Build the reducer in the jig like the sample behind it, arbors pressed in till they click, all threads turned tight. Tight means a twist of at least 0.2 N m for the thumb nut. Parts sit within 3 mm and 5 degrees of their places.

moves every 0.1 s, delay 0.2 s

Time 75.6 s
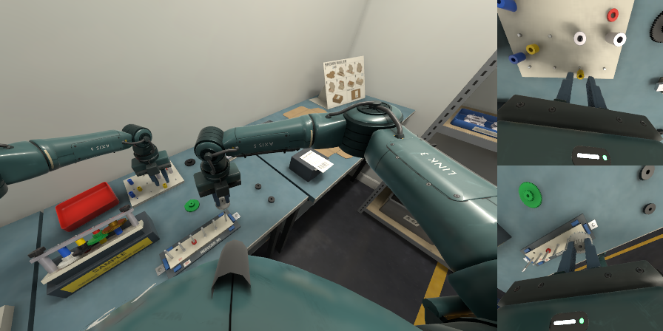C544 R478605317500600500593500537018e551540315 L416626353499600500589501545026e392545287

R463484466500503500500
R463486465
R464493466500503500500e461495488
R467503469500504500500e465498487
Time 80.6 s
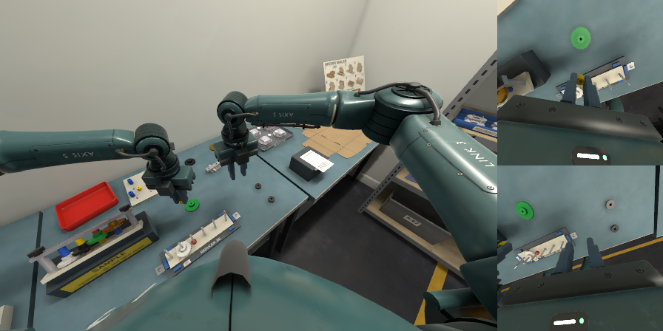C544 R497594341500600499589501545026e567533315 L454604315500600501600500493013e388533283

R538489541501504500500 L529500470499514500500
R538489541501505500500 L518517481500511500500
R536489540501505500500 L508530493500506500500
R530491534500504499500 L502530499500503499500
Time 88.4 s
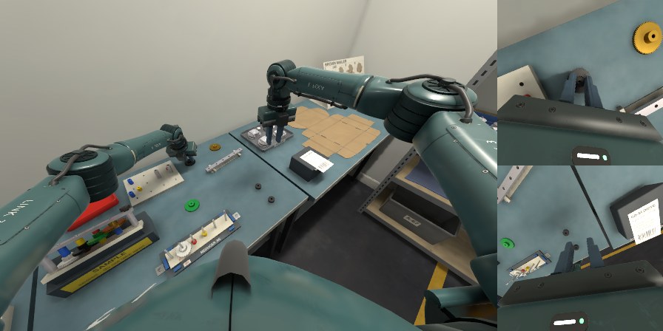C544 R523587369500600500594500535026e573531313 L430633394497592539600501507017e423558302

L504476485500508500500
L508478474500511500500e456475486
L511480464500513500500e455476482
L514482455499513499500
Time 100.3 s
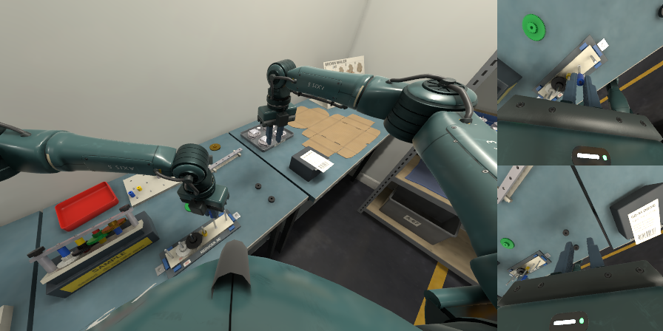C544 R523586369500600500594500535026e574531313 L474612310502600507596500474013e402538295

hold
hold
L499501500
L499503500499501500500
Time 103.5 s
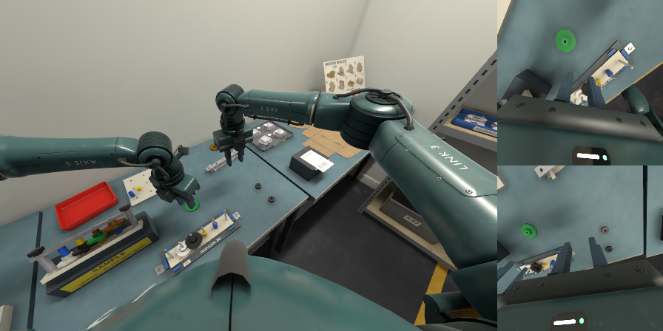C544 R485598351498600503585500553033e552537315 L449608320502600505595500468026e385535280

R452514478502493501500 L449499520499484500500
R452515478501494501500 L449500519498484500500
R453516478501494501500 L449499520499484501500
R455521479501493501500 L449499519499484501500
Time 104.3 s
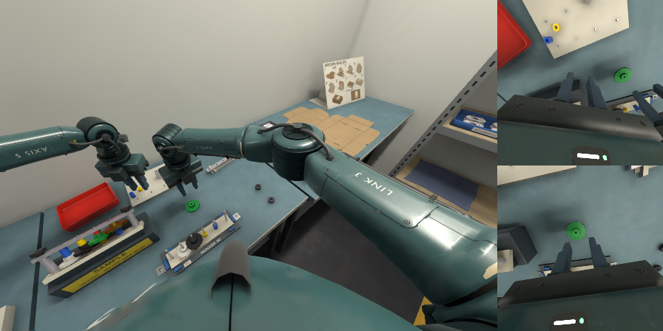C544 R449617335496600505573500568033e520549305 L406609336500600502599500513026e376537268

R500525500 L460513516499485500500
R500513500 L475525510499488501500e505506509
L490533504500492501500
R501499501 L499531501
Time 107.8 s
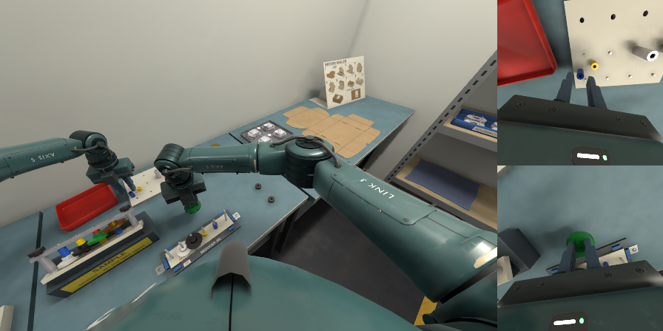C544 R456616322497600508593500537018e533552310 L389624342500600500593500536026e379542273

R520483470499519500500
R516490476500519500500
R510498483499518499500
R506505489499515499500
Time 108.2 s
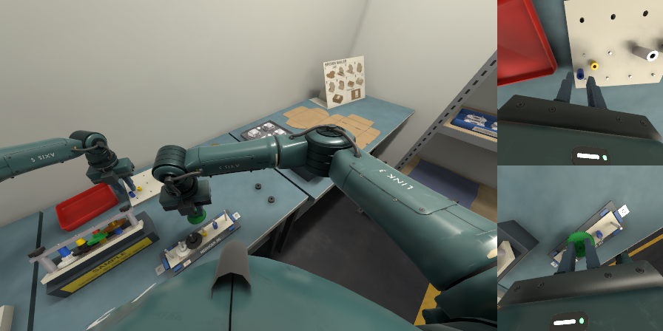C544 R465608309498600508599501512018e540550312 L389624342500600500593500536026e379542273

R503511495499510500500
R501513499500505500500
R500509500
hold
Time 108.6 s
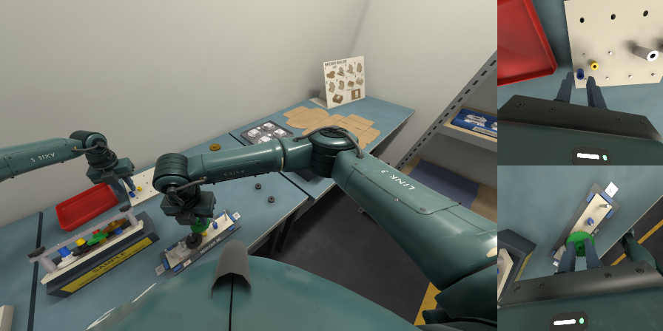C544 R467611305500600508600500493018e541552312 L389624342500600500593500535026e379542273

hold
R500500500
R500501500
R500504501
R500506501501501500500
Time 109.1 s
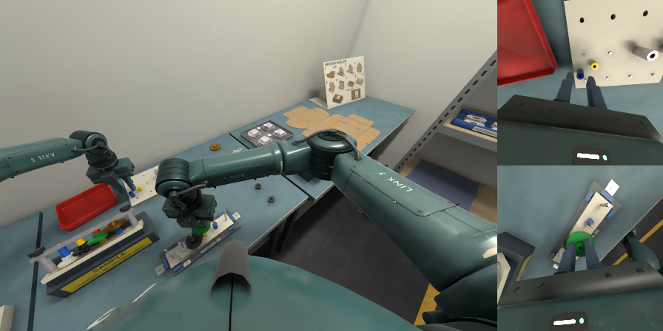C544 R467612305501600508600500492018e540553312 L389624342500600500593500535026e379542273

R500506501501506500500
R500504500500513501500
R501503500500516500500
R501503500500517500500
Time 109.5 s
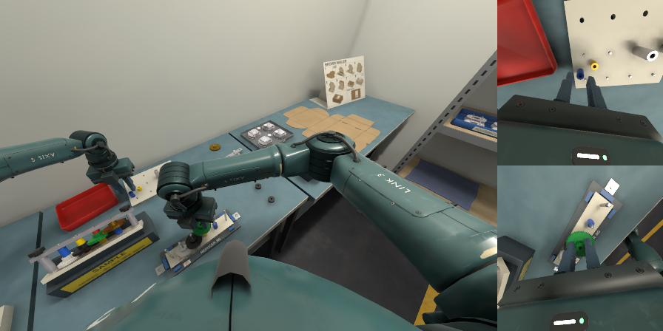C544 R467615306501600508599500484018e540554312 L389624342500600500593500535026e379542273

R500503499500516500500
R500503500500515500500
R500502500500510500500
hold
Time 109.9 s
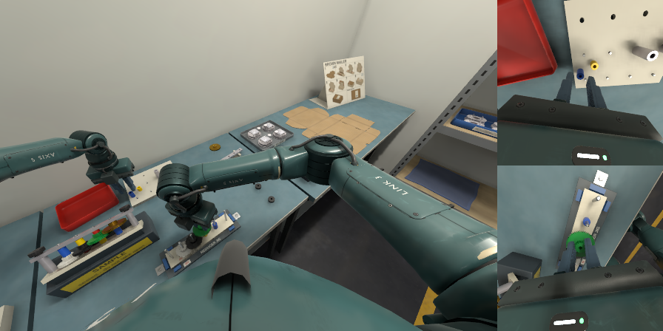C544 R467616306503600508592500461018e539556311 L389624342500600500593500535026e379542273

hold
R500506500 L500506500
R500513500 L501511499501499500500
R500516500 L501513499
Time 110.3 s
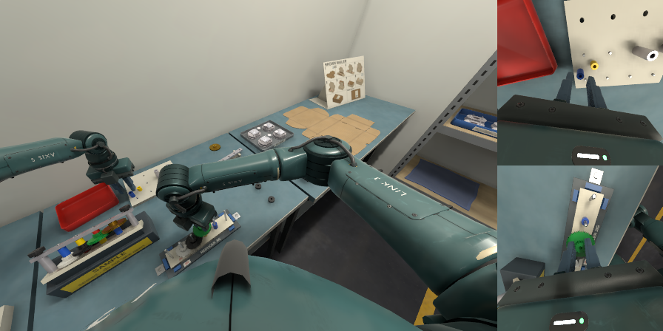C544 R467617306503600508591500458018e539556311 L389624342500600500593500536026e379542273

R500514500 L500511500
R500510500 L500509501
R500507500500500500510 L500507500500500500474
R500502500500500500508
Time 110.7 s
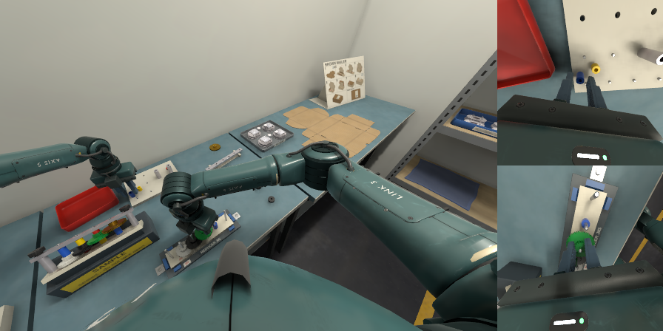C544 R467623306503600508591500458018e539559310 L389629342500600500593500536026e380544273

R500497500
R500484500500499500500e502496502
R502473502500497500500
R511468513499492501500
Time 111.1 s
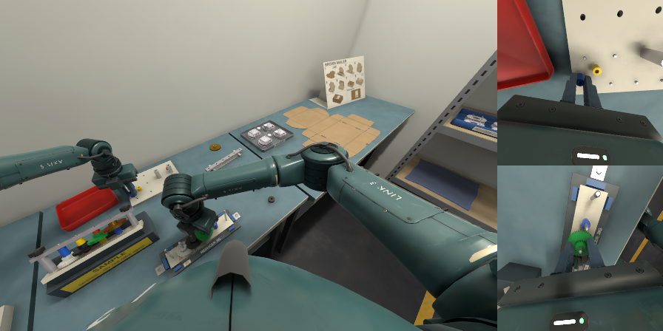C544 R467621306503600508591500459026e539559310 L389630342500600500593500536014e380544273

R522470526498487501500 L500498500
R531475536498486500500 L500490500
R534479540499487500500 L500478500
R536482542499487500500 L500464500
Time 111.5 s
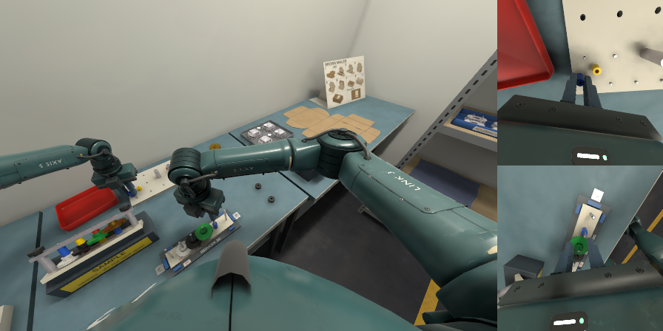C544 R475608315501600506596501473026e549551314 L389628342500600500593500536014e379544273

R537484542499486500500 L500454499
R537484542499486500500 L502448498499502500500
R536484542499486500500 L505448495499503500500
R536484543499485499500 L518458486500504500500e493482486
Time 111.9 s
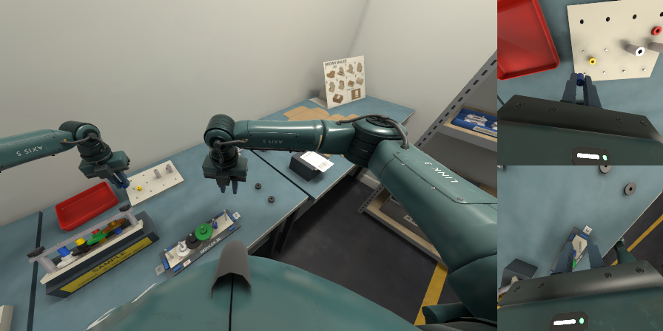C544 R490601332500600505600501492026e564546315 L390610341500600501593500536014e377537269

R537484543499485499500 L531471475500505500500
R537483542499485499500 L540482469499506500500
R537483542499486499500 L543487467499506500500
R536484542499486499500 L543489467499506499500
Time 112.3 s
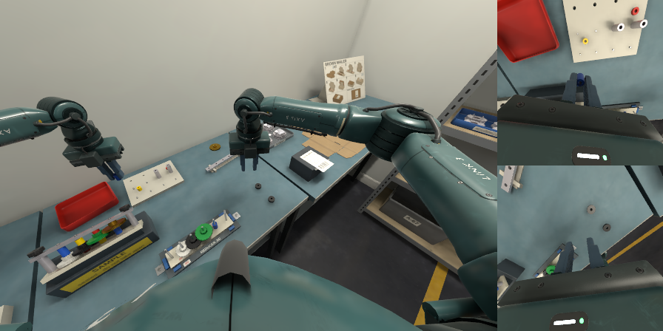C544 R506594350499600503599500513026e572542314 L401597333499600501596500529014e374532263

R535485541499486499500 L543489466500506499500
R529487534499488500500 L544489467500506499500
R522490525500491500500 L544490467499506500500
R512495513500495499500 L544490467499505500500e503492506
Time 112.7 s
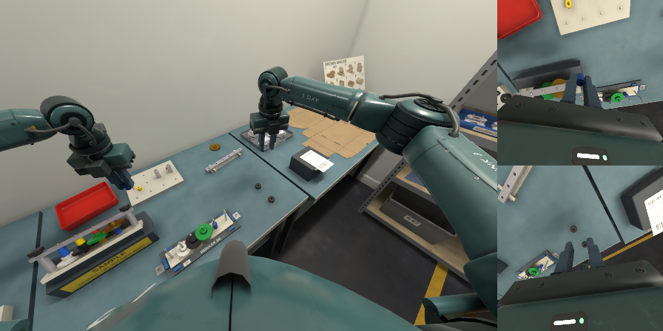C544 R520588366499600500595501531026e574538314 L419591319500600501598500520014e372531260

R504499504500498499500 L543490466499505500500e505490509
R499500500 L543490466499506499500
L543491467499506499500
L544495468500506500500
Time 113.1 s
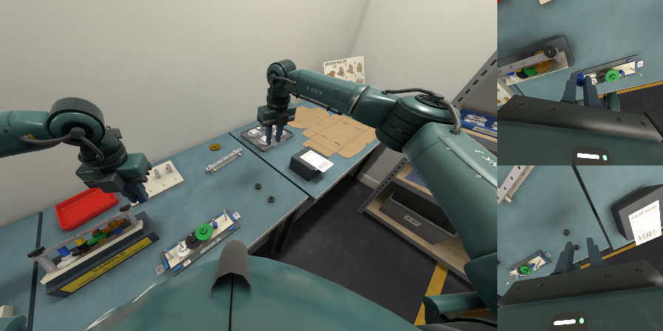C544 R523586369500600500593500536026e573537314 L437587305500600500599500513014e375527264

L541505469500507500500
L527525480
L511544492499503499500e507515514
L502552499
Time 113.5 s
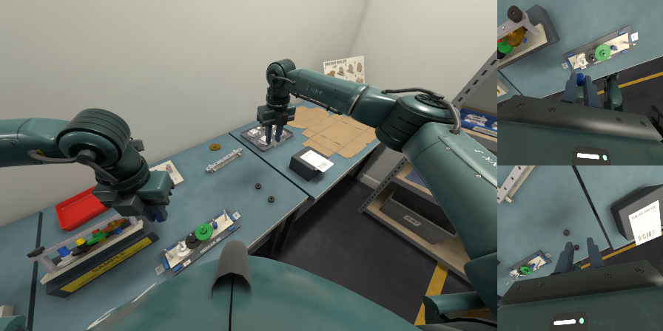C544 R523586369500600500593500536026e573537314 L452590294499600501600501504014e380526274

L500549501
L500538500
L500525500
L500512500
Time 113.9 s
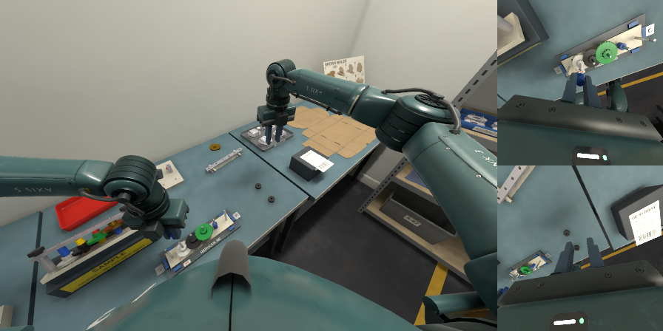C544 R523586369500600500593500536026e573537314 L453609293500600500600500503014e382535277

hold
hold
hold
L500503500
L500506500500501500500
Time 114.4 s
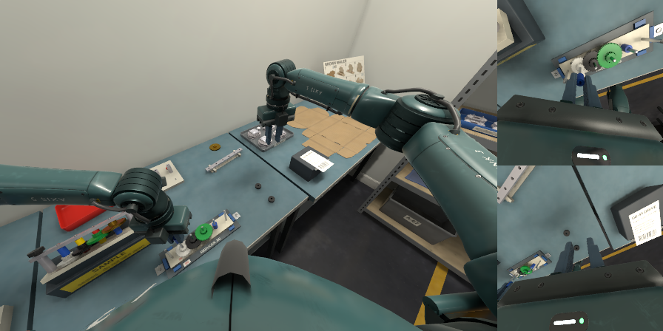C544 R523586369500600500593500536026e573537314 L453612293500600500600500503014e382537277

L500506500500507500500
L500504500500513499500
L500503500500516499500
L500503500500517500500
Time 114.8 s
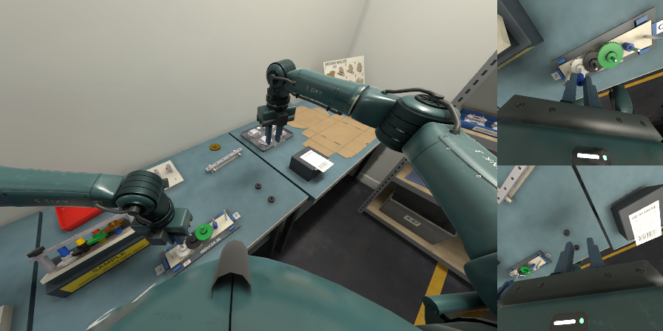C544 R523586369500600500593500536026e573537314 L453614293501600500600499494014e383538278

L500504500500517501500
L500504500500516500500e503497502
L500502500500510500500
hold
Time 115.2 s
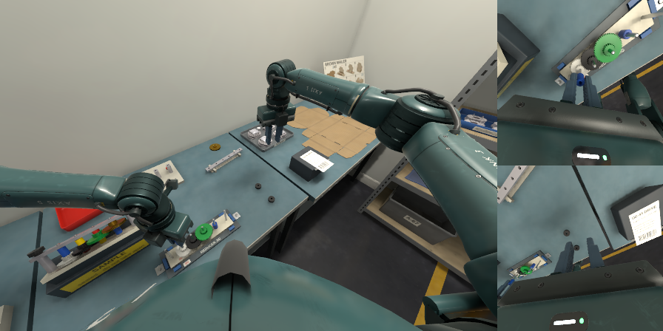C544 R523586369500600500593500536026e573537314 L453616293501600500595499470014e383538278

hold
hold
L500506501
L500513501
L500516500
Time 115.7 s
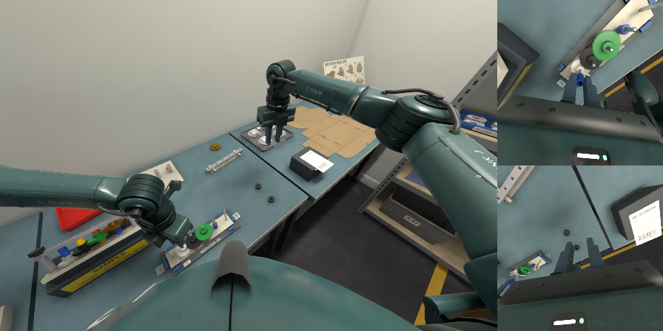C544 R523587369500600500593500536026e573537314 L453617293500600500594500467014e383538279

L500514500
L500511501
L500507501501500500510
L500502501501500500507
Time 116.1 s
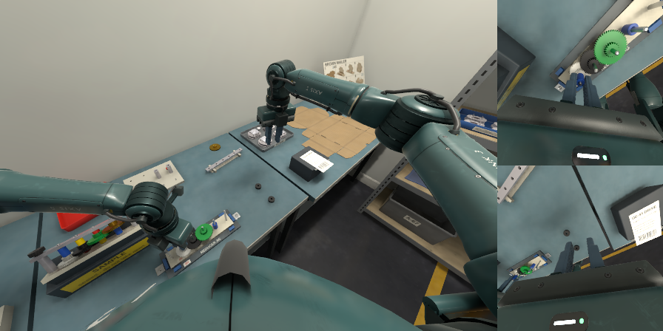C544 R523587369500600500593500536026e573537314 L453623293500600500594499467014e384541279

L500497500
L500484499
L500471499
L500457500
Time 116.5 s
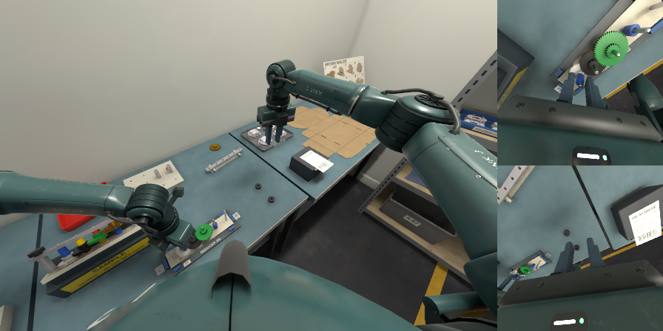C544 R523587369500600500593500536026e573537314 L453621293500600500594500467021e384540279

L499449500
L498448501499497500500e495473490
L495454504499494500505e495476489
L484468515500489500500
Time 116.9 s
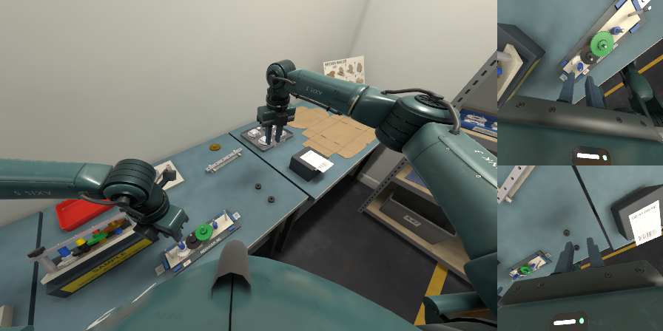C544 R523587369500600500593500536026e573537314 L453601293501600500595500469021e381530275

L471484527500485500500
L463496535499484500500
L460502538500486500500
L459505538500486500500
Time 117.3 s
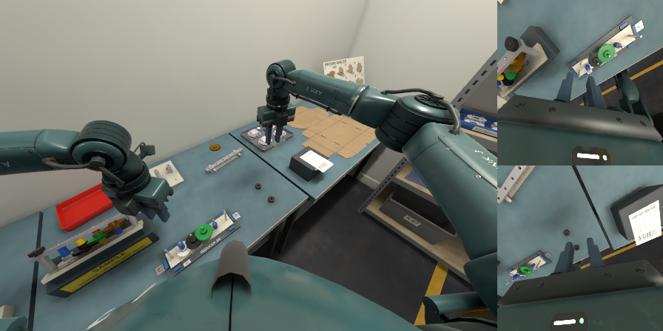C544 R523587369500600500593500536026e573537314 L442593303501600500599499487026e377528268

L458505538500485500500
L458505539500484501500
L459505539500484501500e501500502
L459505539501484501500e504499507
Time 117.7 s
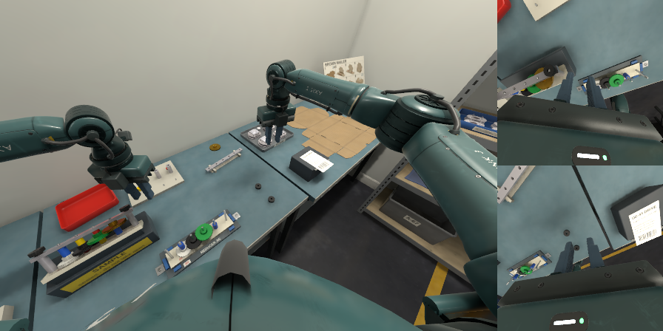C544 R523587369500600500593500536026e573537314 L425595319501600500600499508026e374530264

L459505540501484500500e505500509
L459506539501485500500
L460507539500486500500
L462509538500485501500
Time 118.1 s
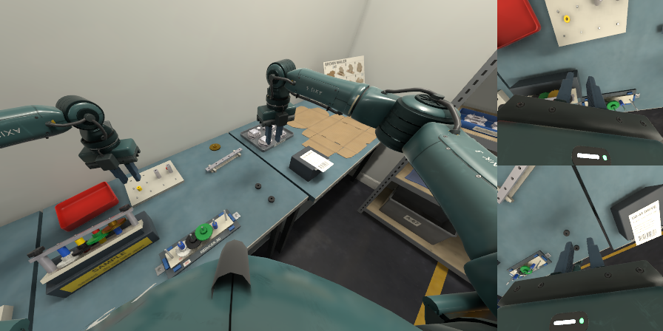C544 R523586369500600500593500536026e573537314 L408597335501600500595499531026e376530268

L465515535501485501500
L476528524501487501500
L489539512501490501500
L497548504
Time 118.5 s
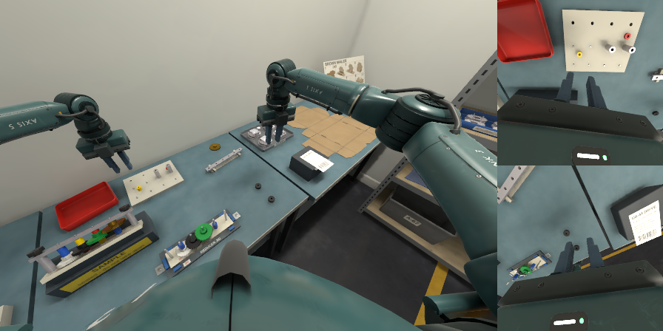C544 R523586369500600500593500536026e573537314 L393603348500600500587500549026e381534276

L500548502500498500500
L501540500
L501527500
L500513500
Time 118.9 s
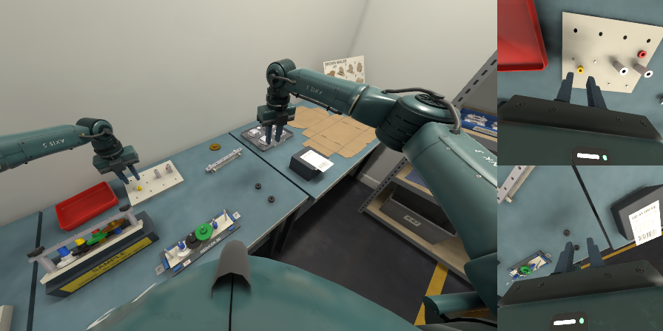C544 R523586369500600500593500536026e573537314 L393622349500600499584500554026e384542279

hold
hold
hold
hold
L501508500
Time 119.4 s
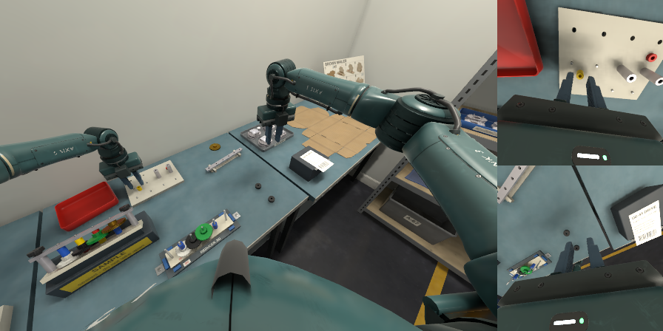C544 R523586369500600500593500536026e573537314 L393625349500600500584500554026e384543280

L501516500
L501516499
L500509499e502500502
L500503500501500500500
hold
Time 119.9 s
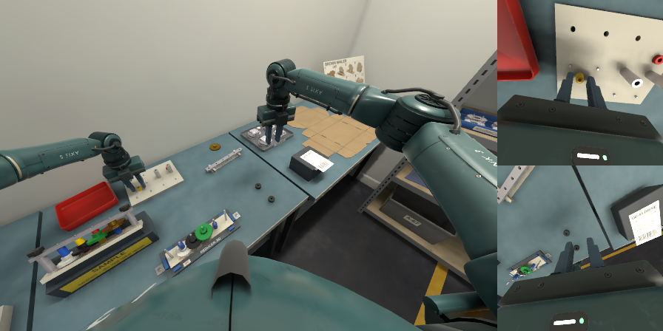C544 R523586369500600500593500536026e573537314 L393630349500600500584500554026e386545281

hold
L500500500500500500474
hold
hold
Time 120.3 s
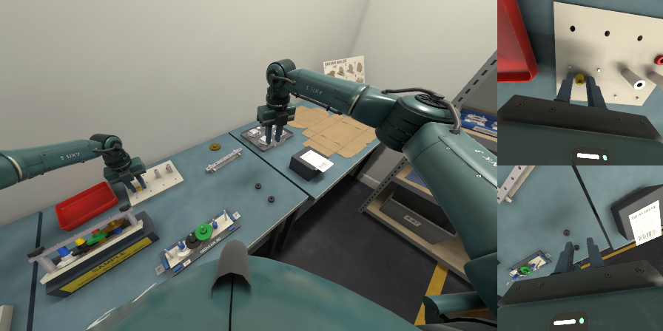C544 R523586369500600500593500536026e573537314 L393631349500600501584500554026e386545281

hold
L500498500
L502489498500503500500
L507479494500506500500
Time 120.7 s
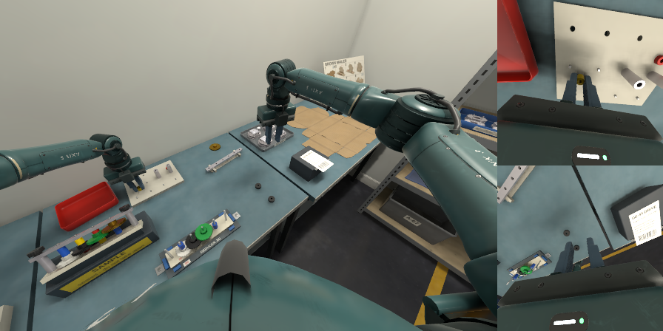C544 R523586369500600500593500536026e573537314 L393631349500600501584500554013e386545281

L519474485500508500500
L531475476500509500500
L537478471500509500500
L539480469499509500500
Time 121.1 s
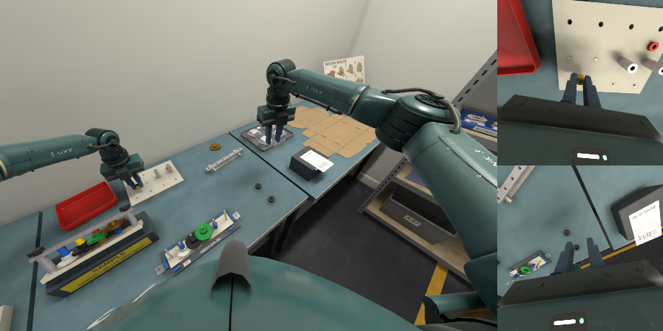C544 R523586369500600500593500536026e573537314 L398622345500600501589500546013e381539275

L540482469499509500500
L540483469499510500500
L540483469499510500500
L540483469500510500500
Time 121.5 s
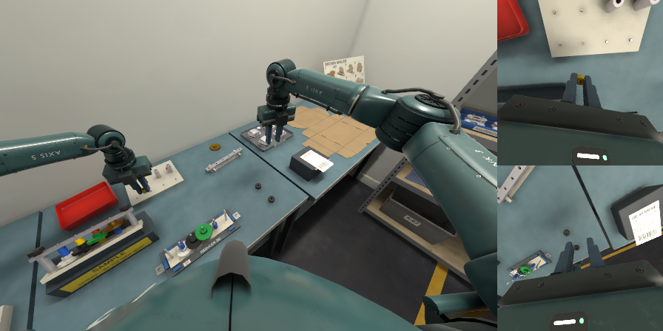C544 R523586369500600500593500536026e573537314 L415614332500600501594500534013e378535271

L540483469500510500500e502490502
L540483469499510500500
L540483469499510500500
L540483469499510499500
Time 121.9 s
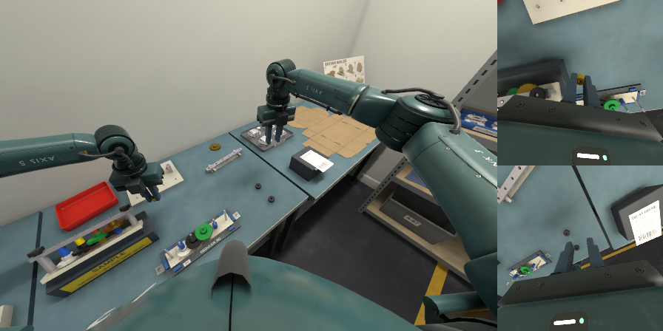C544 R523586369500600500593500536026e573537314 L432607320500600501598500520013e378532271

L541484469499509499500
L540486469500509500500
L538494472500511500500e517493521
L532506476499512500500e519497522
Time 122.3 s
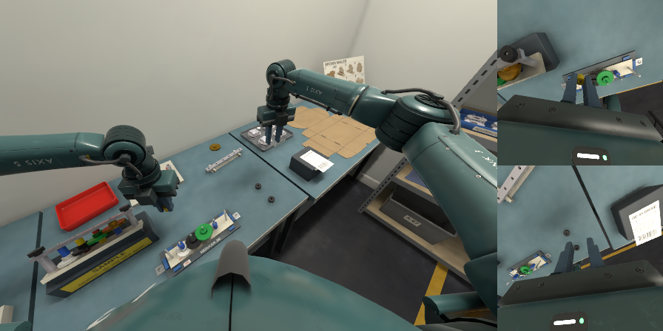C544 R523586369500600500593500536026e573537314 L449600307500600500600500506013e383529277

L519524485499508500500
L507537495
L501535500500501499500
R500500500 L500525501
